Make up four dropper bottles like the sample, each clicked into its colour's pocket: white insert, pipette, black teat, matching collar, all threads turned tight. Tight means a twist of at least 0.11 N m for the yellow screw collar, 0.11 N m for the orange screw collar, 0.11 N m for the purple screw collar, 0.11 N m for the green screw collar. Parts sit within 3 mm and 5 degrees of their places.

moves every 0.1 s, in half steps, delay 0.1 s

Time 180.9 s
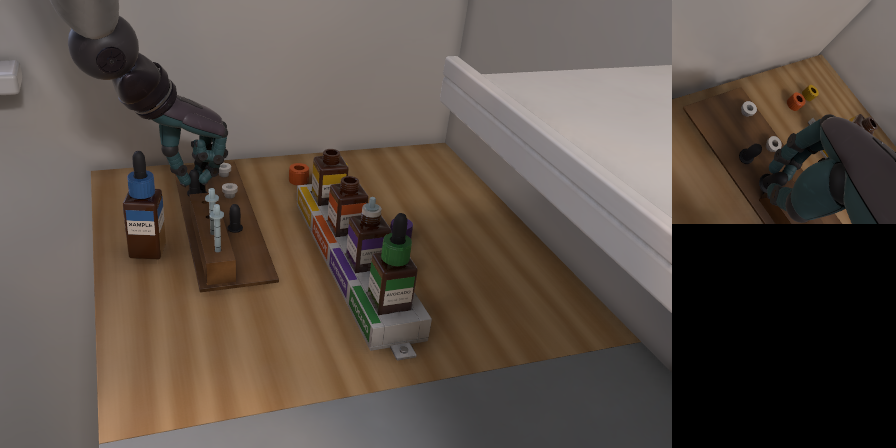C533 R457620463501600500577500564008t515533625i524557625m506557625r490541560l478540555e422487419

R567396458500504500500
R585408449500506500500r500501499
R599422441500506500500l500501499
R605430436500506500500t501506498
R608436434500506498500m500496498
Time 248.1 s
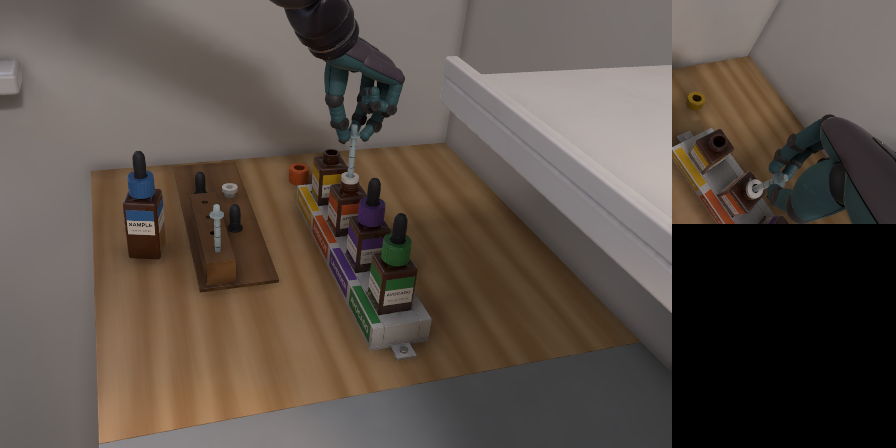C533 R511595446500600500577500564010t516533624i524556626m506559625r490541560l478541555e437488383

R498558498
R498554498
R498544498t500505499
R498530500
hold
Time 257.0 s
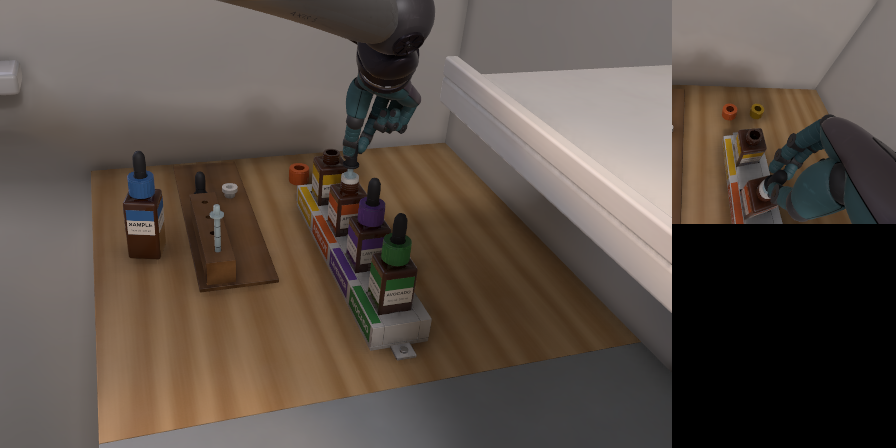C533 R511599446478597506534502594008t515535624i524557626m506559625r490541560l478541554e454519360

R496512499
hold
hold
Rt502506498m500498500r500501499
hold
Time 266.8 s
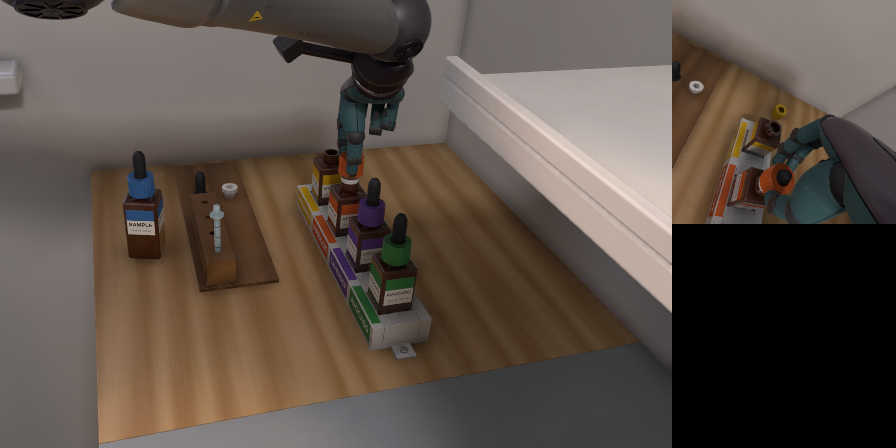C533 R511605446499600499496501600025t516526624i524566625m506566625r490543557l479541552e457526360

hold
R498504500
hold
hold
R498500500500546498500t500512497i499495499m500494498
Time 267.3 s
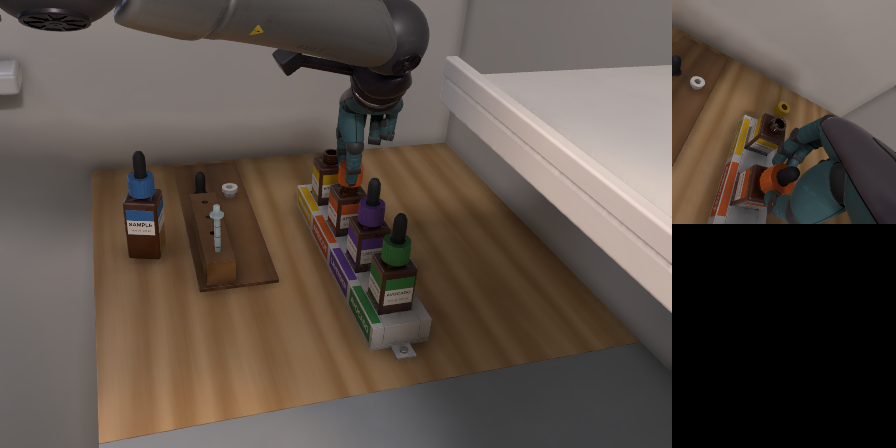C533 R511607446499600499496500600025t516526624i524566625m506566625r490543557l479541552e457527360

R496500499500590498500t500515497i499493499m500493498l500501499
R496500497500618498500t500516496
R494502497500620498500r500501499
R496502497500612498500t502516496
R497502495500604498500
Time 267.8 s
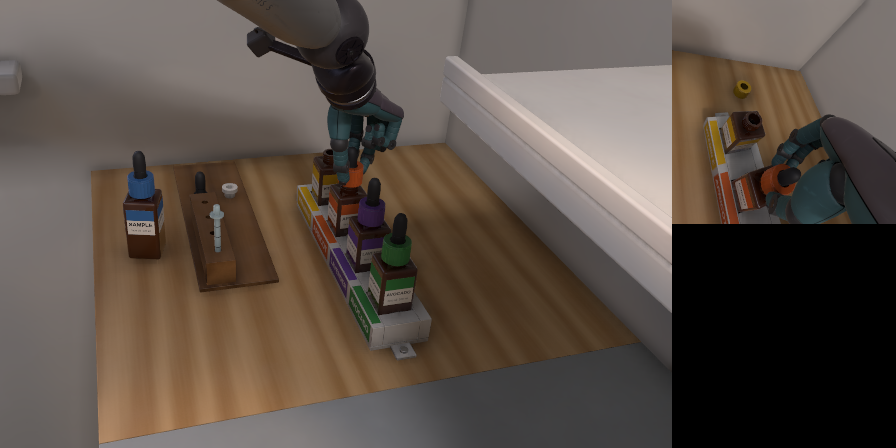C533 R511607446499600499553501585024t513526624i524564625m506565625r490543557l478542551e451509366

R497500495500598498500e412408707
R497500495500592498500
R497500495500592498500t504515496i499494498
R499498496500594500500e399500705
R498498498498594498500
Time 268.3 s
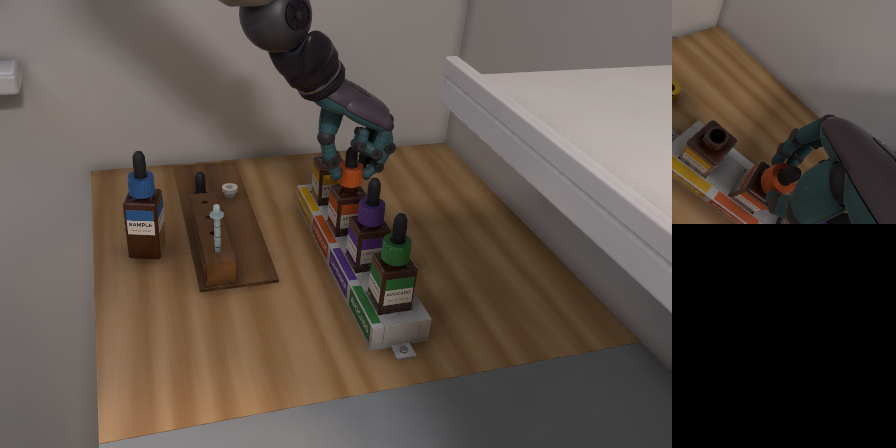C533 R511608446499600500594501535024t515527624i524565625m506566625r490543556l478542551e435490404

R498498498498606498500e408548670
R498498498496624497500
R498498498498638498500
R498498500498646498500
R498498500498650500500
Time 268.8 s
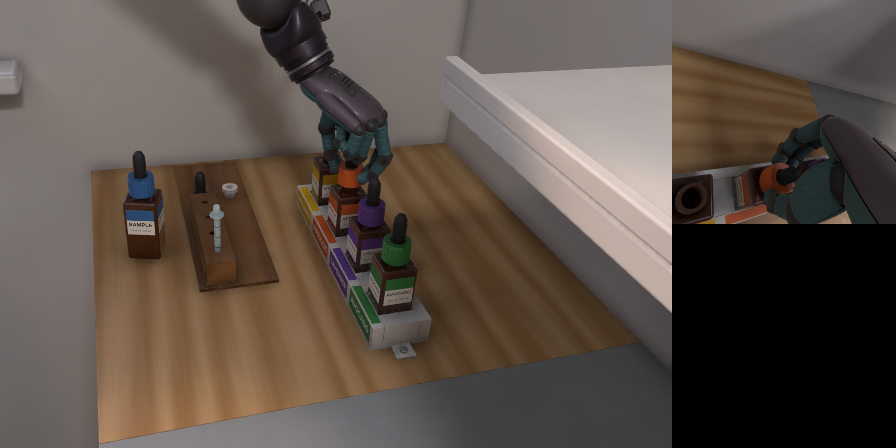C533 R511607446500600501590501457024t517527624i524566625m506565625r490543556l478542551e418499437

R498498500498650500500
R498500500498650502500
R496500499498648502500t501513497m500494498
R496500499500616502500t501506499i499497499m500497499
Rt501499500i500501500m500500499
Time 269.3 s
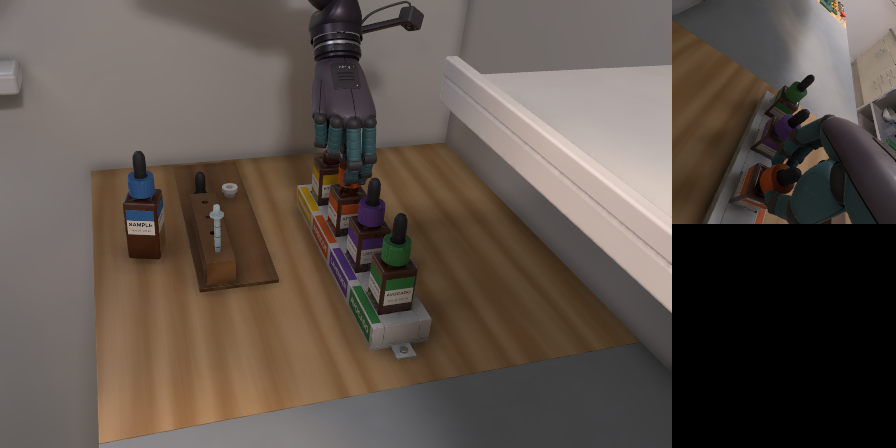C533 R511607446501600500510500400024t515526624i524565625m506566625r490543556l478542551e425521446

R496500499500528502500t501497500i500503500m500502500
R496500499500504502500t501496500i500505500m500504500
R498500500500468500500t500494500i500507500m500507500r500499502l500499501
R498498498500426500500t500497500r500498506l500500503
R498496498502390500500t499498500r500499504l500499504
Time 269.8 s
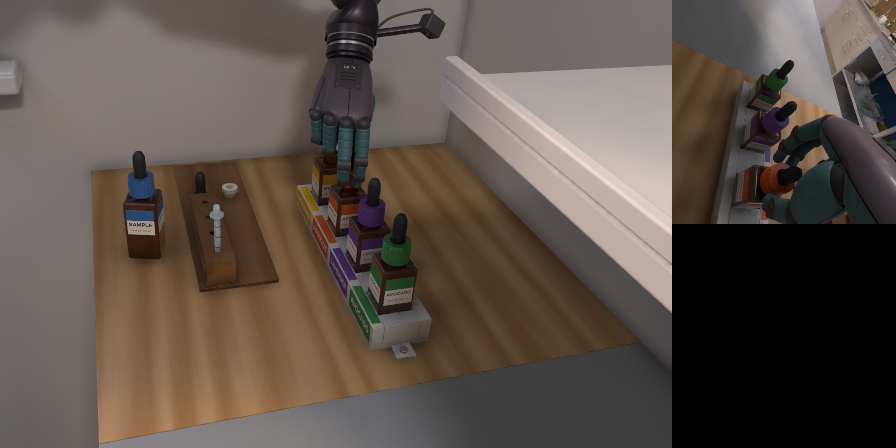C533 R511608446500600500498500400036t516521624i524572625m506571625r490543557l478541552e432529443

R496496497500372500500m500501500r500498506l501497504e418392509
R496498497500364500500r500499505l501498505
R496498499498362500500r500498503
R496498499500362500500t500501500r500500502
R496498499500362500500l500500501
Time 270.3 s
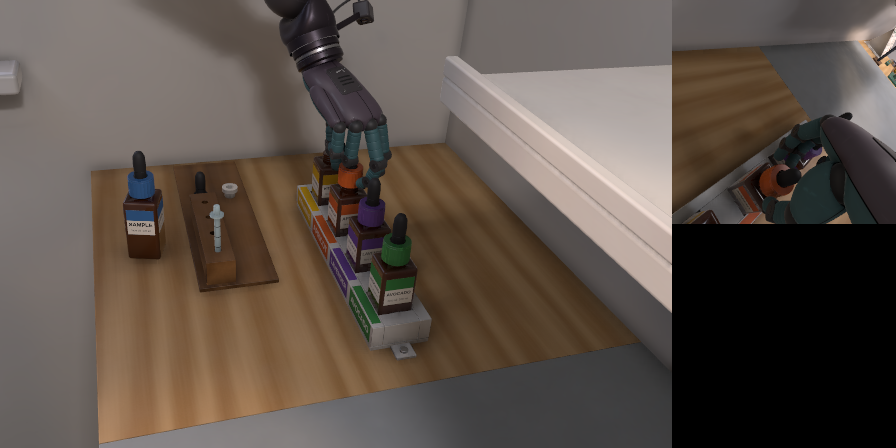C533 R511608446500600500575500434039t515520624i524574625m506574625r490540565l479539558e418509445

R496500499500366498500l500500501
R496500499500370498500
R496498499502380498500
R498496500502390498500
R500492500504400499500e604488290
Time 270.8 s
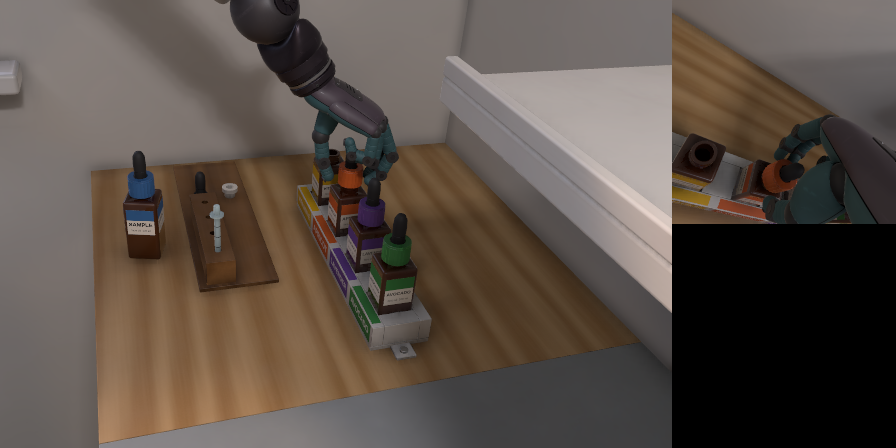C533 R510609446498600499599502516038t515520624i524574625m506574625r490540566l479539559e425493424

R502490500504406499500
R504490501504406499500e596552276
R504488501504404499500
R504488499504396499500
R505486497504384499500
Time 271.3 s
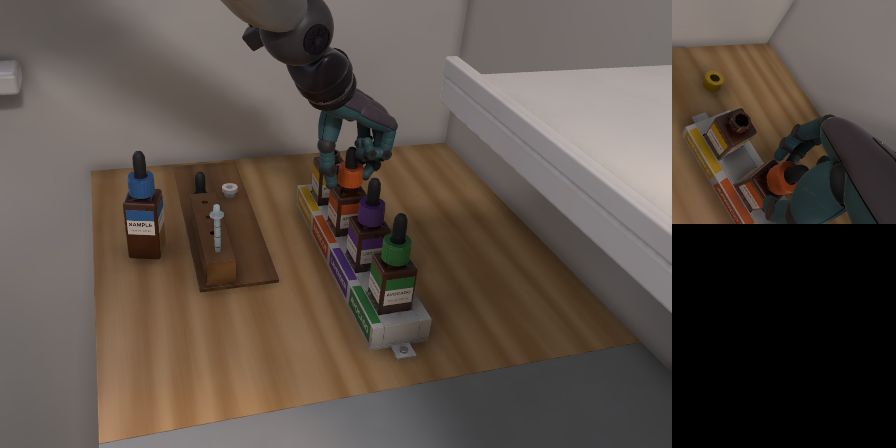C533 R510609447498600498568503574038t515520624i524574625m506574625r490540566l479539560e444497383

R507486495506372499500
R507488493506366499500
R505492493506364501500
R501496492504362501500
R499498496504362503500
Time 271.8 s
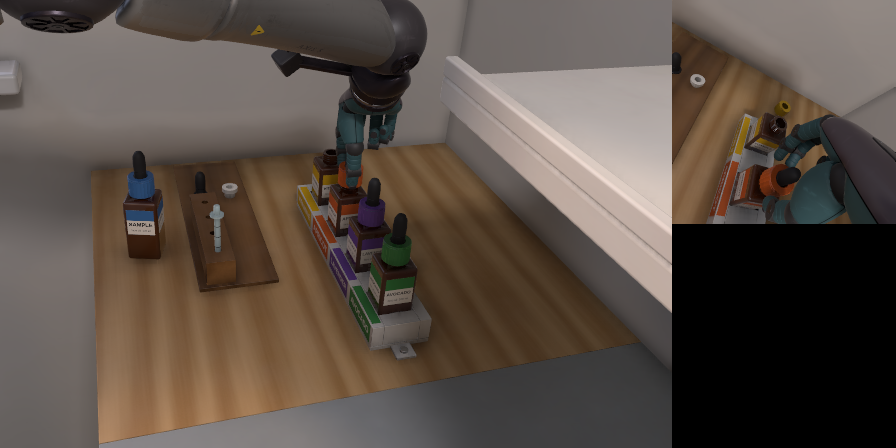C533 R511608446500600499486501599038t515521624i524574625m506574625r490540566l479539560e457527360

R497498495502362502500
R494498497502386502500t500505500i499495500m500496500
hold
Ri500495500m500496500
Rt500504500i500495500m500496500
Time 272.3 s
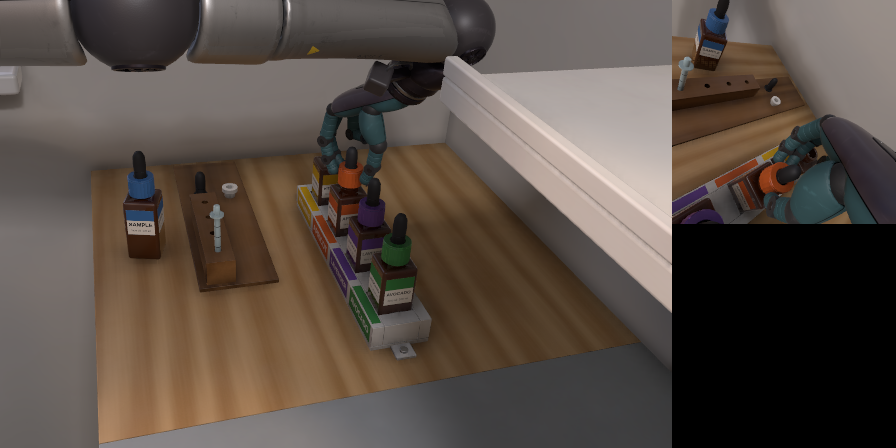C533 R511608446500600501421500562030t515524624i523569625m506570625r490540566l479539560e462543384

Rt500504500i500495500m500496500
Rt500499500i500495500m500496500
Rt500503500i500499500m500499500
Rt501509498i499497499m500498499r500500499l500500499
R498498500500506500500t501515496i499495498m500496498r500500497l501500497
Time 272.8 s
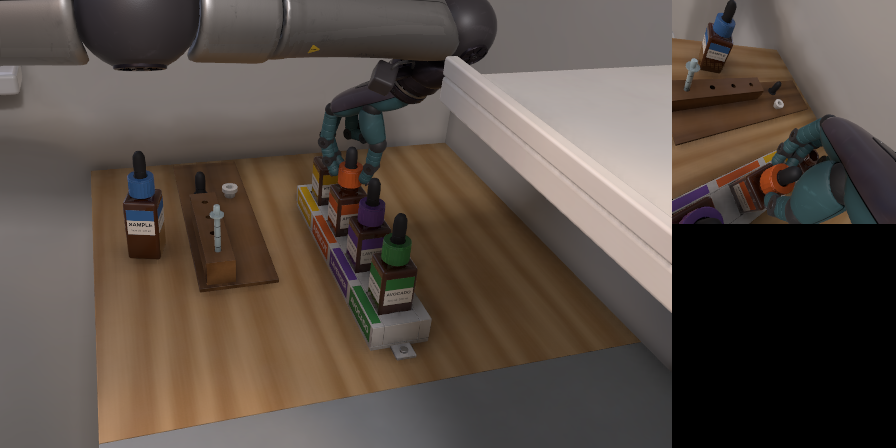C533 R511608446500600500420499560027t515525625i524566626m506567625r490540566l479539560e462543386

R498498500500540500500t501516496i499493498m500494498
R498498500500582500500i499492498m500493498r500500497e496464386
R496498499500618500500r500500497l501500498
R496498499500636500500l500500498
R496498499500644498500r499500497l500500498
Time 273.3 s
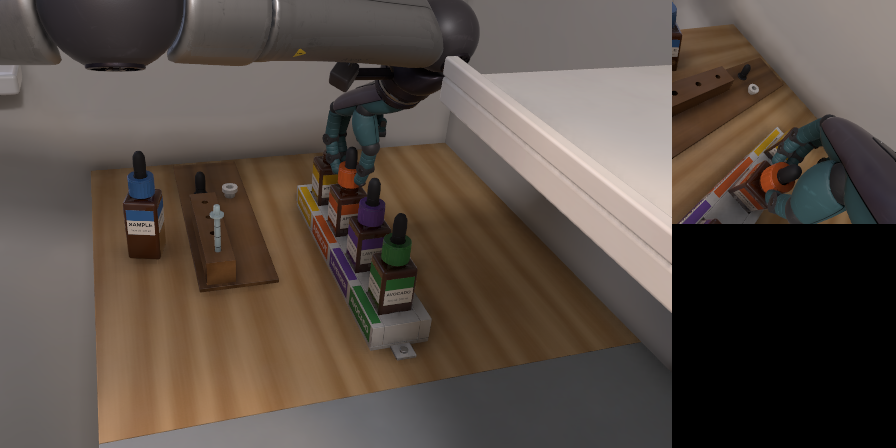C533 R511608446500600499453501588024t515527624i524566625m506567625r491540561l479539556e461539373

R496498499502648498500r499500497l500500498
R496500499502642498500
R496500499502632498500t501515496r500501497l500501498
R496502499502620498500
R496500499502608498500
